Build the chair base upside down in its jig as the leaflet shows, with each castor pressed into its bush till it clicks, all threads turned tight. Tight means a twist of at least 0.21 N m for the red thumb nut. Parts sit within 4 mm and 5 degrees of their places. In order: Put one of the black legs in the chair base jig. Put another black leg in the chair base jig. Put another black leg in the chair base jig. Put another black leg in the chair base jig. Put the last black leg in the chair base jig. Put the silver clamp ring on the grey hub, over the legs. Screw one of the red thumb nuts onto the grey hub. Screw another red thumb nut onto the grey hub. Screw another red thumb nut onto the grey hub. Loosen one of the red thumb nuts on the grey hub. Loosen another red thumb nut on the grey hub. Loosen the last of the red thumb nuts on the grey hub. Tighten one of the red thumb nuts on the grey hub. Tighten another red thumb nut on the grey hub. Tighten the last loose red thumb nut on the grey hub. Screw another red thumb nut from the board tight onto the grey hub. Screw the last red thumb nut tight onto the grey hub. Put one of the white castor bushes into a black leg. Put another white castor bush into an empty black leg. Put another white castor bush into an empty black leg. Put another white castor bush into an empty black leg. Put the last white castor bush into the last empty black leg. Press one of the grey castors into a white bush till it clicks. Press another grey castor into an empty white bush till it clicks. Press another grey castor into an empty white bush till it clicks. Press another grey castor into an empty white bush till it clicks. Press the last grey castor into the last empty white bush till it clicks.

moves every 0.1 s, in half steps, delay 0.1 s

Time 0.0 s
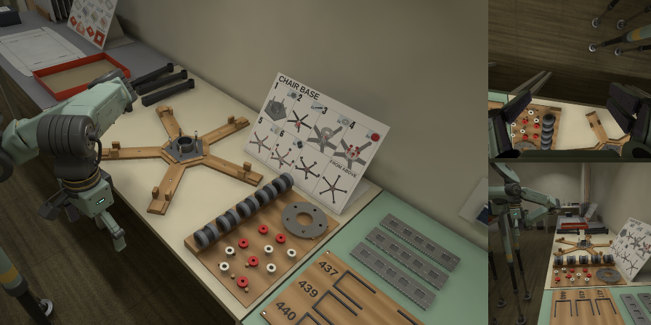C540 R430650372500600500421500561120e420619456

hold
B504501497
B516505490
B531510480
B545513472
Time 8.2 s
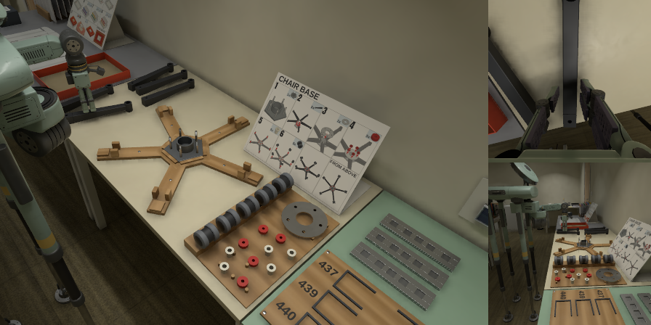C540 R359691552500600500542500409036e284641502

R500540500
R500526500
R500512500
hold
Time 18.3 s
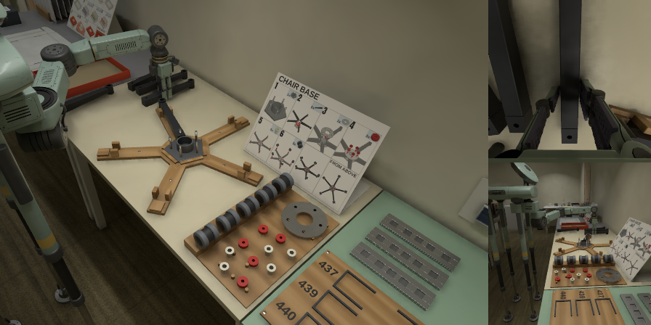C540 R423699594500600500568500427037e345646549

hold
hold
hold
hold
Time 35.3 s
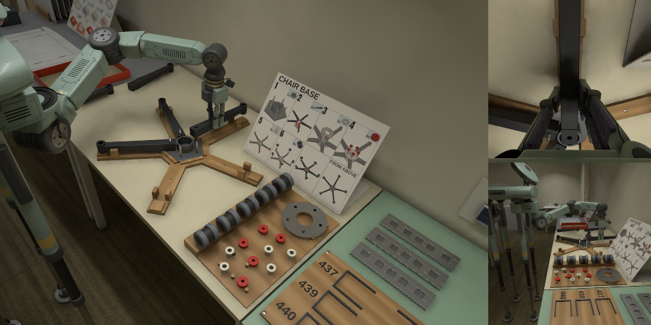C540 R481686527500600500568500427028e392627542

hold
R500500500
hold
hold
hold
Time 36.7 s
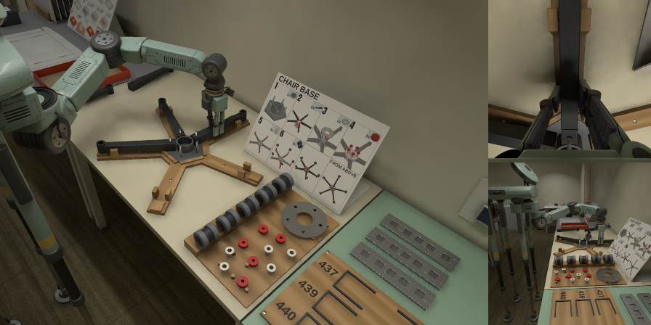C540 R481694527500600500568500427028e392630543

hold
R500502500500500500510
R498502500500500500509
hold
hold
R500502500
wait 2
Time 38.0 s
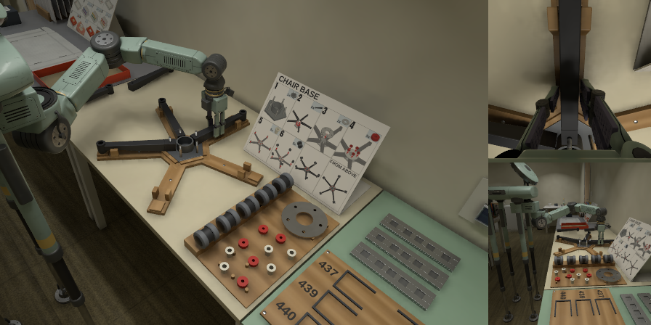C540 R481695527500600500568500427037e392630543

R500456502
R496452504
R484464520
R468486540500498500500
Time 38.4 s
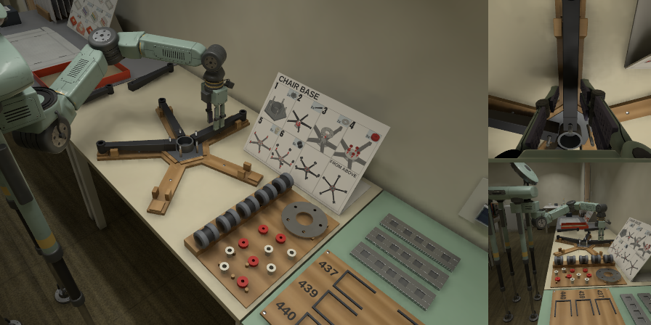C540 R480686528500600500568500427037e391627542

R446496569500496500500
R429498587500494500500
R417500602500494502500
R413502605498494502500
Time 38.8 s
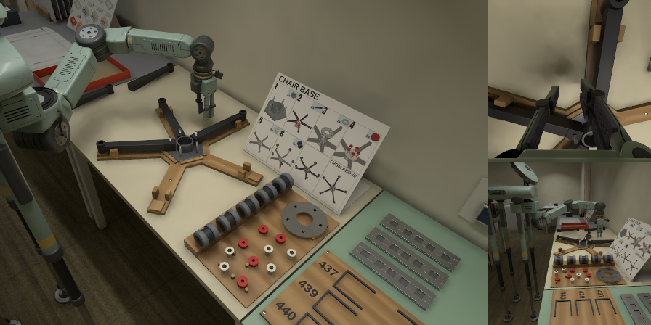C540 R469685542501600501570500429037e380626545

R414502607500494500500
R416502606500494500500
R417502604500494502500
R414504607500494502500
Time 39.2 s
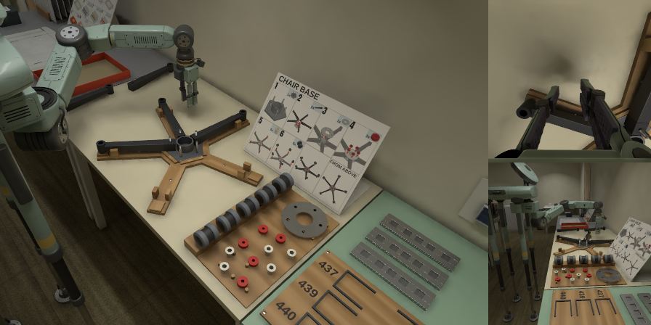C540 R451685564500600500573500432037e364628547

R416506606500494500500
R415508604502494500500
R417508602502494502500
R414508607502494502500
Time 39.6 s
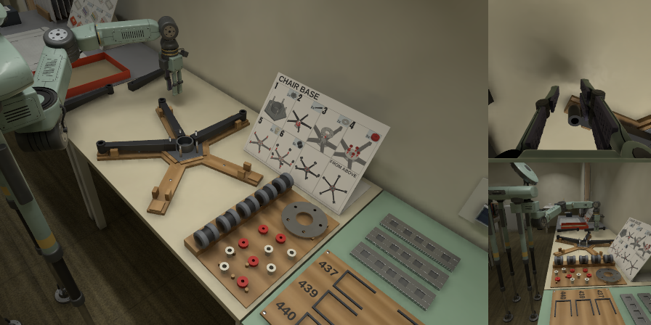C540 R433687586500600500576500435037e353630547

R417510604500496500500
R414510607500494500500
R417508604502494500500
R419506602502494502500
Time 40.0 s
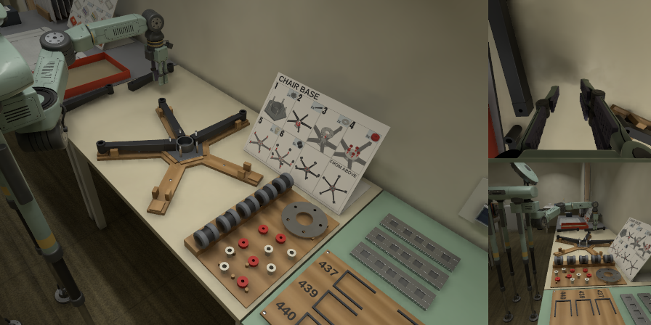C540 R416688607500600499579499438037e348634548

R424506595502496502500
R441502579502496500500
R460500553
R479500529
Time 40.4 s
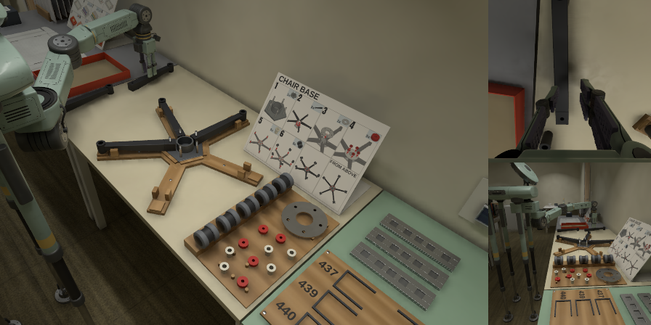C540 R401689625501600499581499441037e353637549

R495500511502500502500
hold
R502500500
hold
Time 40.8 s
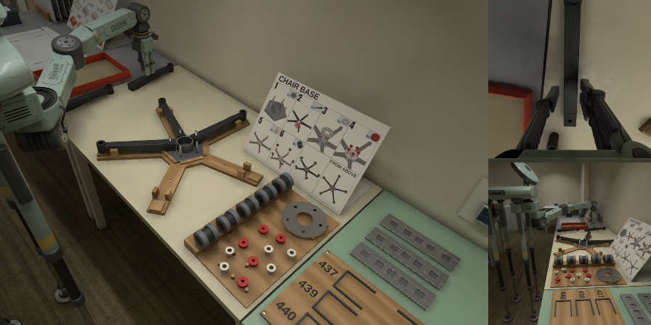C540 R399689628500600500581500441037e355638549

hold
R502506498500502500500
R502518496
R502536496500502500500
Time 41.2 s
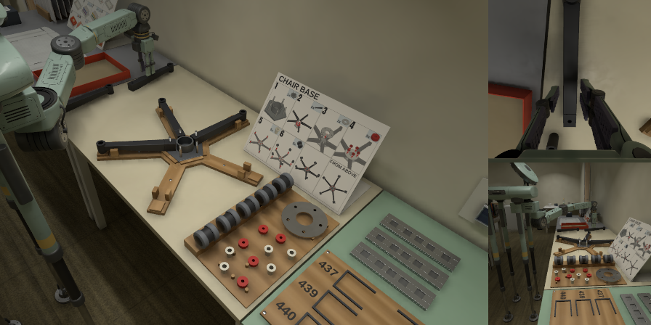C540 R400690627500600500580500441037e355638549

R500548498
R500542500
R500528500
hold
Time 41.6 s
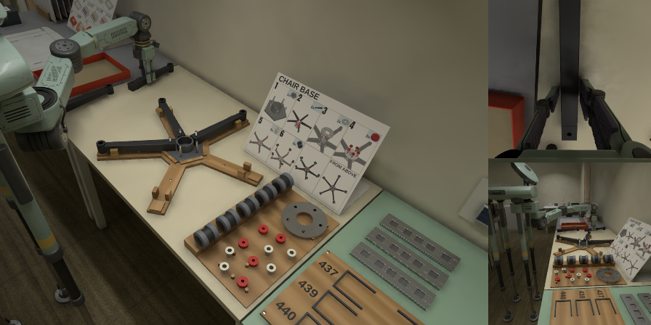C540 R400698627500600500580500440037e353642550

hold
hold
R500500500500500500463
hold
hold
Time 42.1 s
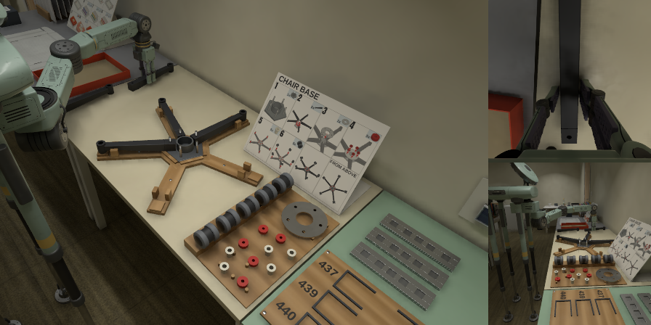C540 R400699627500600500580500440035e352642550

hold
hold
hold
hold
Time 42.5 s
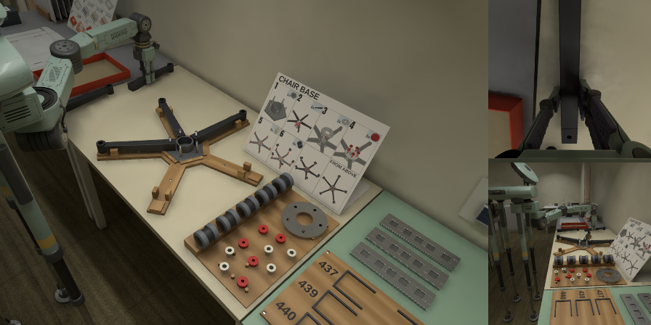C540 R400699627500600500580500440028e352642550

hold
hold
hold
R500492500
R502476496500502500500
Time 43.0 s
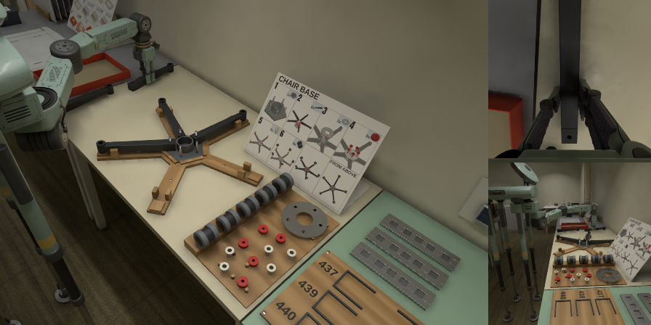C540 R400699627500600500580500440028e352642550

R506444483500508500500
R512418464500518500500
R520408433500534500500
R531420404500546500500
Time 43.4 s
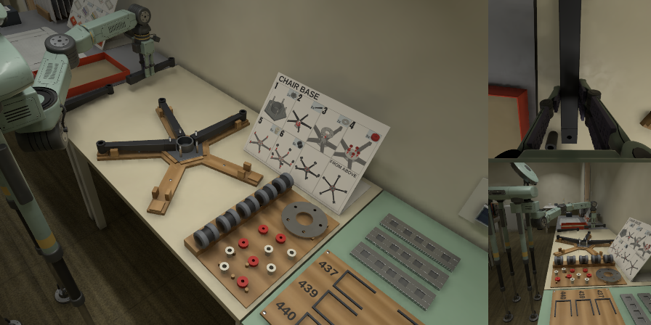C540 R401687622500600501574501433027e351637549

R537448385498556500500
R540476377498560500500e446490482
R540494375496562500500e456500487
R540498373496562498500e464498488
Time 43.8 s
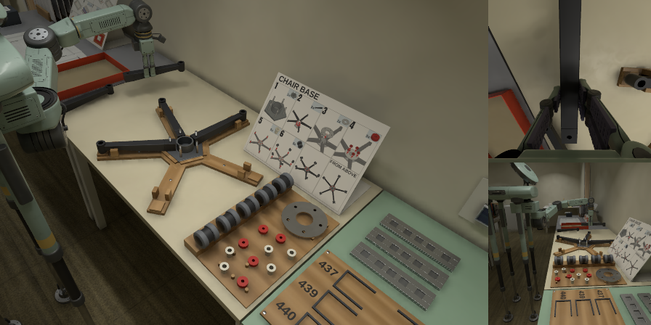C540 R409678598499600502542502409027e339629544

R541498370496564498500
R542500372498564500500
R542500372498564500500
R543500370498564500500
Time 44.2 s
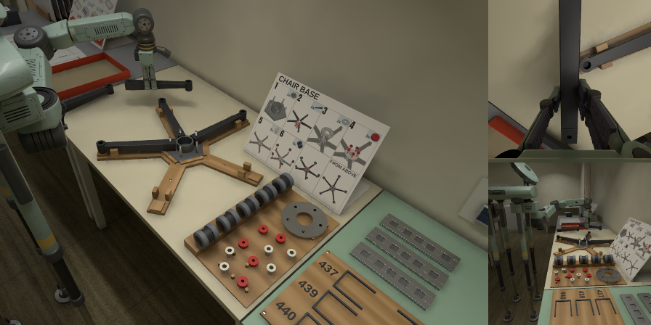C540 R417678572499600501498501400027e333629542

R543500370498564500500
R544500372498562500500
R543500368496564498500
R543498370496564498500
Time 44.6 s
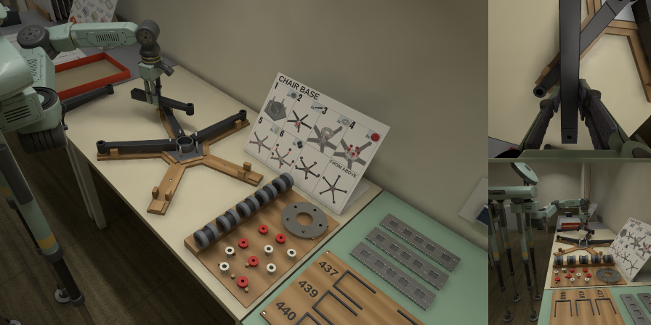C540 R426678546499600502455501411027e335628543

R543500370498564500500
R543500370498564500500
R542500372498564500500
R541500370498564500500
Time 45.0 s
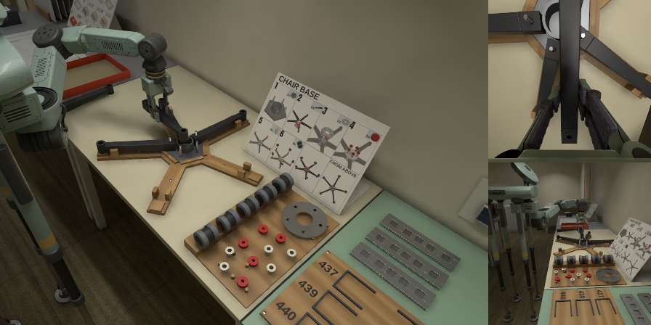C540 R434678520499600501421500439027e347628546

R543500368498564498500
R543498368498562498500
R542498374498562500500
R540500375498562500500
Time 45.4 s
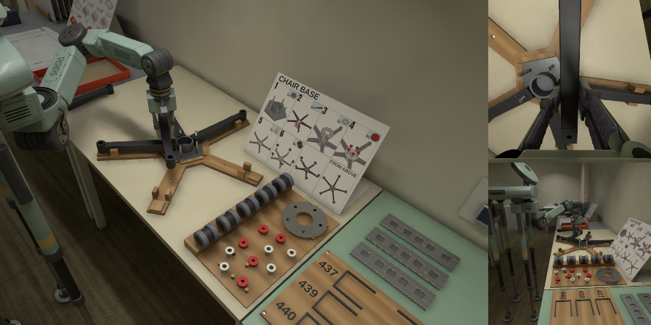C540 R442678493500600501402500480027e367627547

R536500391498554500500
R530500410498544500500
R518504446498526500500
R509510473498512498500
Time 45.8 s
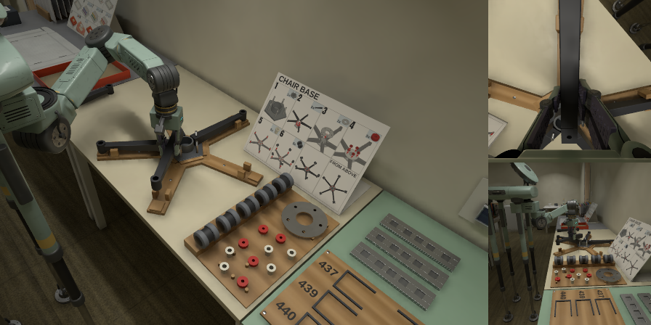C540 R449678474499600501401499513027e390625542

R503506494498504498500
hold
hold
hold
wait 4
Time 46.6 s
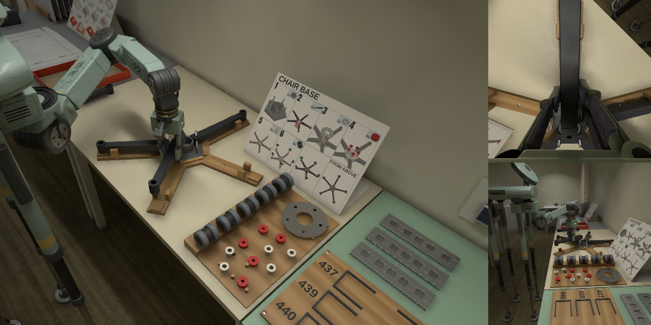C540 R450679471500600500402500519027e393626541

hold
R500502500
R500504500
R500512500
R498520500
R498526500
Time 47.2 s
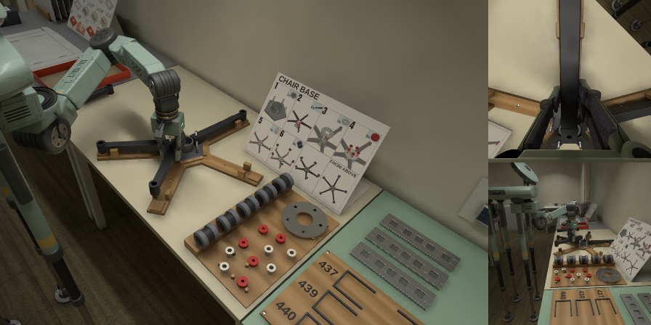C540 R450681471500600500402500519027e394627541

R500524500
R500518500
R500514500
hold
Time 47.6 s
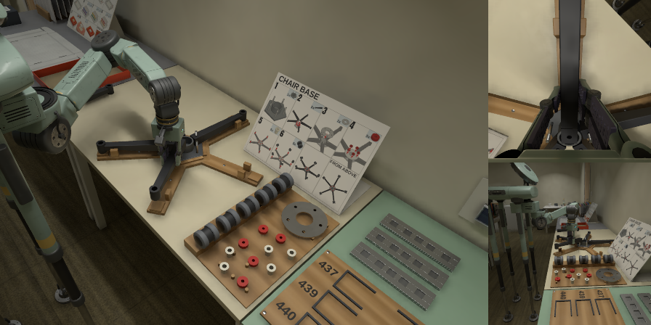C540 R450686471500600500402500519027e394629542

hold
hold
hold
R500504500
R500512500
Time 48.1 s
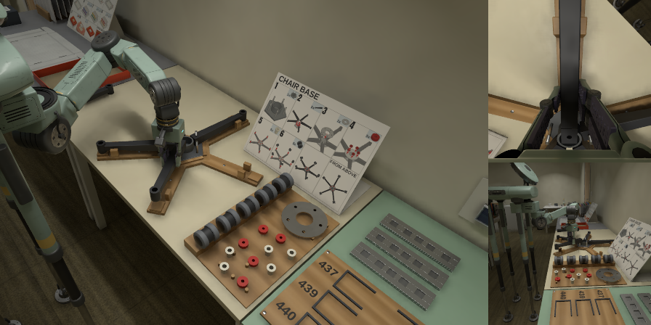C540 R450687471500600500402500519027e394629542

R500526500
R500536500
R500530500
R500518500
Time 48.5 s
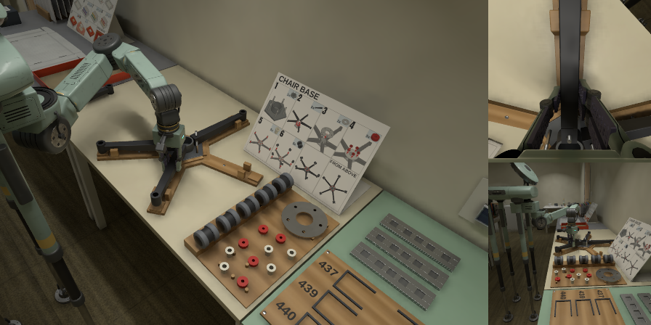C540 R450692471500600500402500519027e395631542

hold
hold
hold
R500500500500500500510
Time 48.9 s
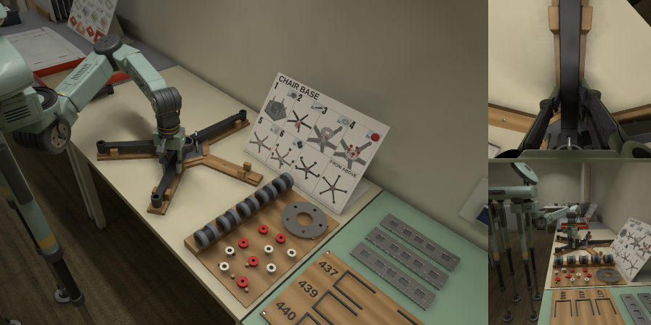C540 R450694471500600500402500519027e395633543

R500500500500500500509
hold
hold
hold
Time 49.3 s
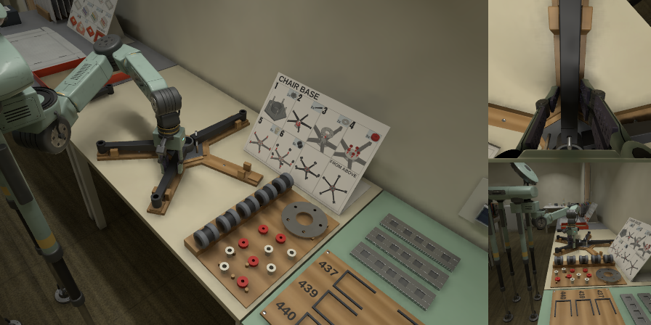C540 R450694471500600500402500519037e395633543

hold
R500490500
R500476500
R498460500
R496454502500498500500
R485466514500488500500
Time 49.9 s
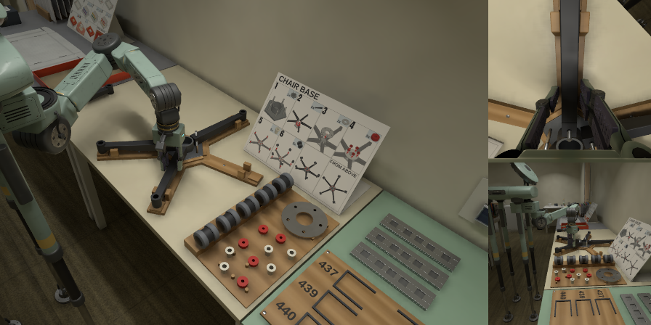C540 R450691471500600500402500519037e394631542

R469486530500478500500
R444496553500462500500
R424500571500448500500
R411500583500440500500
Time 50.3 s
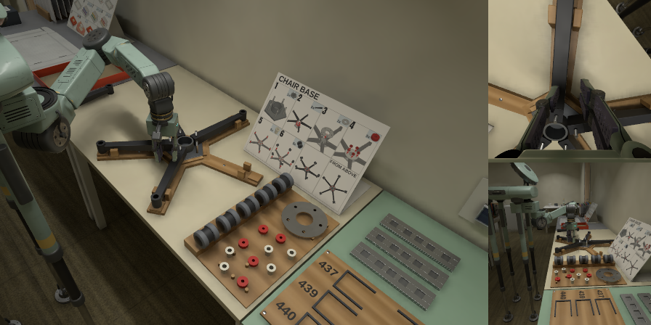C540 R443685477500600500400500503037e383628545

R406500589500436502500
R404500590500436502500
R404500590500434502500
R405502587500436502500
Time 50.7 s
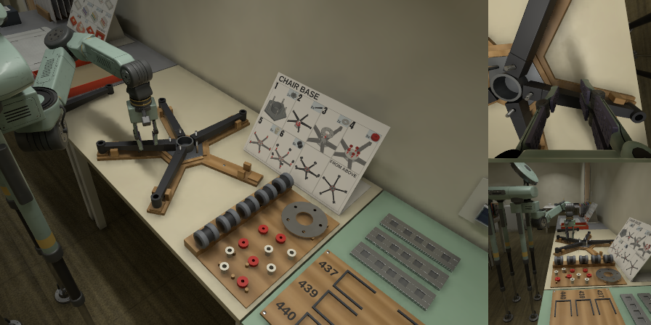C540 R424685495501600500408501460037e350630547

R404502590500436502500
R405502587500436502500
R404504590500434502500
R406506589500434502500
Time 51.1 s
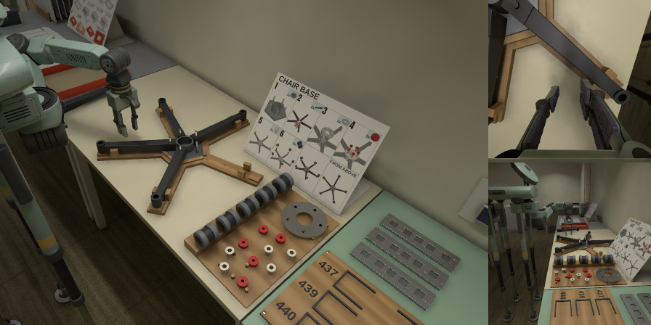C540 R405685513501600500436500423037e318635536

R406506589500436502500
R404506592502434502500
R406508589502436502500
R402508592502434502500
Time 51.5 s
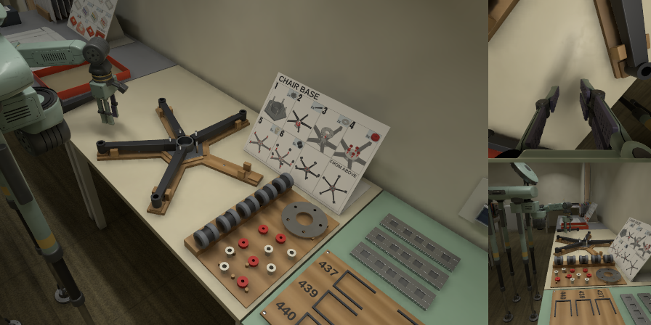C540 R385686531501600499477500403037e296640520

R406508589500436502500
R406506589500436502500
R404506592502436502500
R406506589502436502500
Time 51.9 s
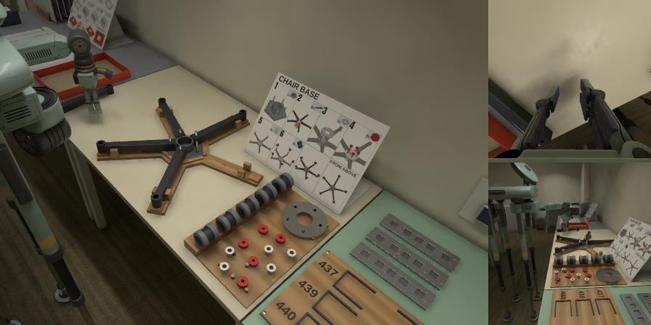C540 R365688549501600499523499403037e287642507

R409506587502438502500
R417504580502442502500
R431502568502452502500
R457500545502470502500
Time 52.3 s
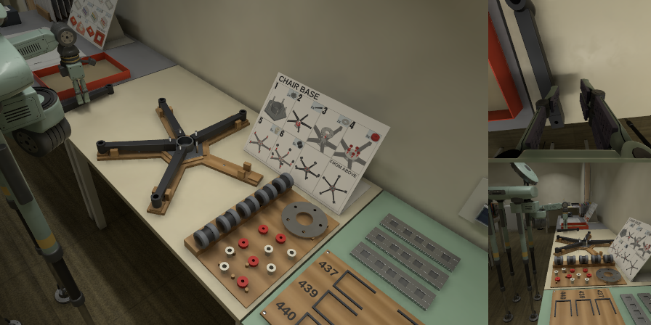C540 R346689566501600499563499422037e284641502

R477500525502484502500
R493500509
R498500504
R502500502500500500500
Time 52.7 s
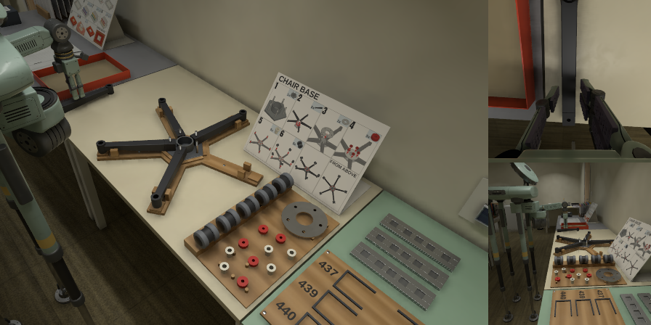C540 R340689573500600500574500432037e284641502

hold
hold
hold
R500508500
R500518500
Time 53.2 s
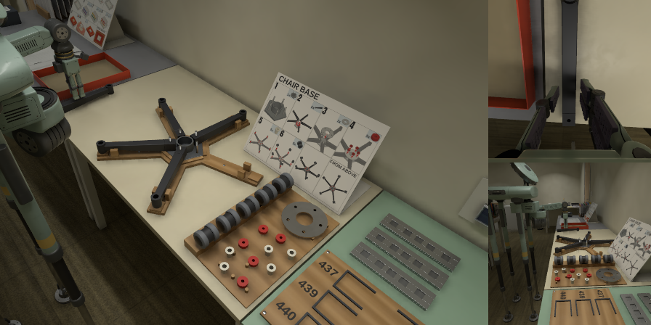C540 R340689573500600500574500432037e284641503

R500536500
R498546502
R498542502
R500526500
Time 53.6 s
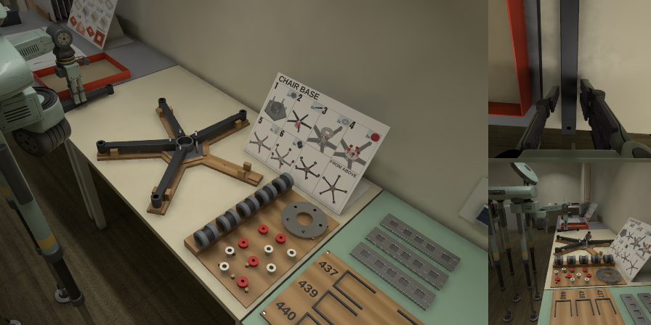C540 R340696573500600500574500432037e284644503

R500512500
hold
hold
R500500500500500500463
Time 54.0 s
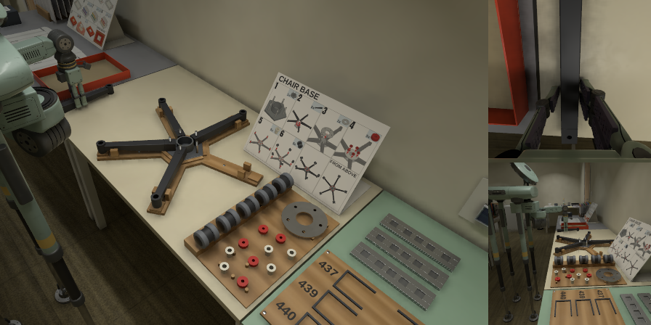C540 R340699573500600500574500432037e284646503

hold
hold
hold
hold
